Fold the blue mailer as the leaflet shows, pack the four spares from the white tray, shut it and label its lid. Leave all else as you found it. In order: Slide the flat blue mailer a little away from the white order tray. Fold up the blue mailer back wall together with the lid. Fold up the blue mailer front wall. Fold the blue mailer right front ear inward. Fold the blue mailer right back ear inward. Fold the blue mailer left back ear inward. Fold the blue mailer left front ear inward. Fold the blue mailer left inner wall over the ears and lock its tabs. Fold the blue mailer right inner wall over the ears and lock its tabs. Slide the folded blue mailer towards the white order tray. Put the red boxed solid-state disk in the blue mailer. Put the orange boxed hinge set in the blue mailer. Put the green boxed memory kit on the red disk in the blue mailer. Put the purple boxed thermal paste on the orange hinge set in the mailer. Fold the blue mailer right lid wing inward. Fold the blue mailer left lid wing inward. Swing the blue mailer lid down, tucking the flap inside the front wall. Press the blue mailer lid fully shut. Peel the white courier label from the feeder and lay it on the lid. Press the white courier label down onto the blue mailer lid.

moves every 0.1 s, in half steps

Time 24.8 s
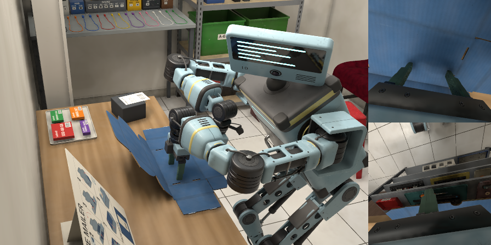C531 R529741583479598506531512406000e495674642 L497733548492600498532501405083e546686487

R483490497494500497500
R485478496486500497500
R483470494480498494500
R483464494476498493500
R477458494473498490500
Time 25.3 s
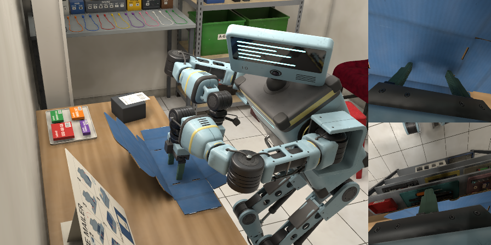C531 R527734583485599491533496406000e495674652 L497733548491600498533501406084e546686487

R476456493473498487500
R470456493472498483500e514504581
R465458490471498478500e516514579
R456462487469498480500
R452468485471498478500
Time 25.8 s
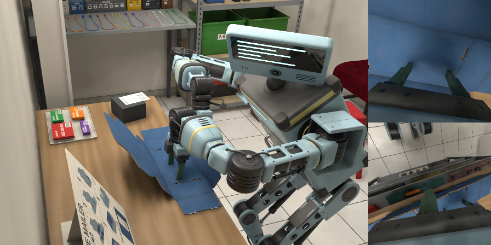C531 R519723580503594465532466412000e498678672 L497733548491600498533501406084e546685487

R449478485475498480500
R449488485482498481500
R454496487492498489500
R459500487497500494500
R465504490
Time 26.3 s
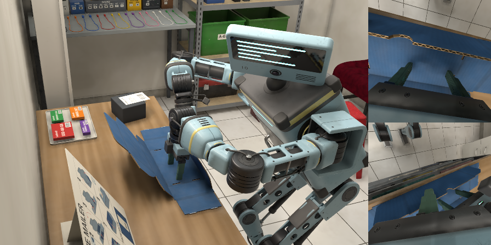C531 R508721576515588456528453416000e500683677 L497733548491600498533501406084e546685487

R470508493
R482508495500500500500
hold
hold
hold
R506498503500496500500
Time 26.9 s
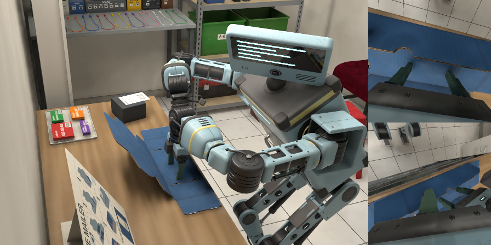C531 R506721576515588456528453416000e499684676 L497733548491600498533501406084e546685487

R515496510501494501500
R527500513499496504500e507492516
R537504515500500508500e507490516
R541510516511502514500e500478494
R541512516521506516500e493468476
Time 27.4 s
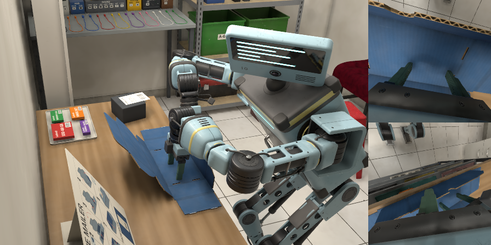C531 R514721579510591459533458416000e500681678 L497733548491600498533501406084e546686487

R534508520513514499500
R524502527499524476500
R514500534492534457500
R509500535489540449500
R504502535488542447500
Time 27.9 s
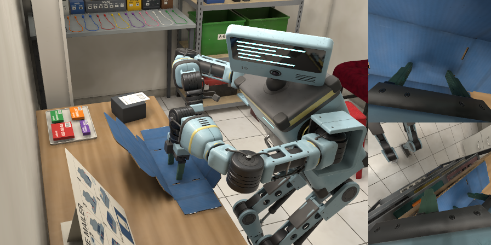C531 R521722587521587456501455411000e505684688 L497733548492600498533501406084e546686487

R501504535487544446500
R495504535488544445500
R492504535489542446500
R491506534488542447500
R488506534488544447540
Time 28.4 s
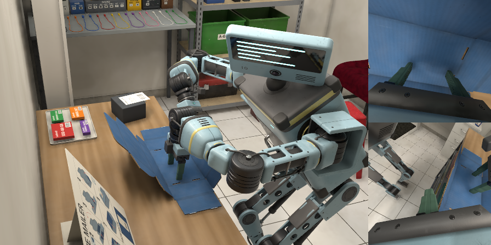C531 R520723597538566435444461427000e519692707 L497733548492600498533501406084e546686487

R485506534487544446540
R485506534487544446540
R487508535489542446532
R484508529491540450500
R465508507496526470500
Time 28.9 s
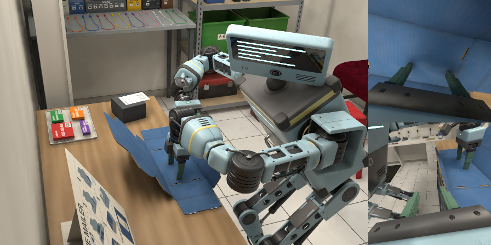C531 R517724606533539414408493461052e536692720 L497733548491600498533501406084e546686487

R448504481
R447500465506502500500e450504468
R455502460510500504500e448502464
R468502459510500504500
R481504457
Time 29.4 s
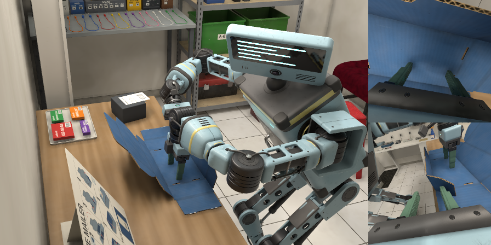C531 R505724598531542415407497464051e526694712 L497733548491600498533501406084e546685487

R494502459499500499500
R502504459492500497500
R506504463
R508502468497500500487
R505500473
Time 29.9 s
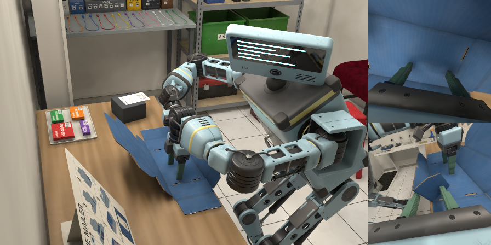C531 R506725588531539413407496464044e519697706 L497733548492600498533501406084e546685487

R497502477499500499476
R495502483
R492502491500500500473
hold
R494502497
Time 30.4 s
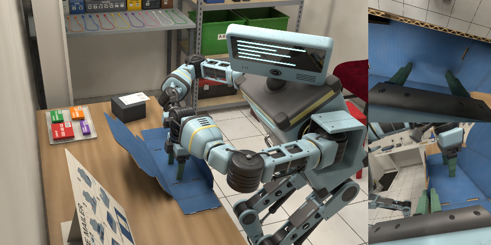C531 R506725585532538414407497464006e517698704 L497733548491600498533501406084e546685487

hold
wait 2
L504518499
L503506497
R495502489 L506504492
R500502483499502501500 L507506485
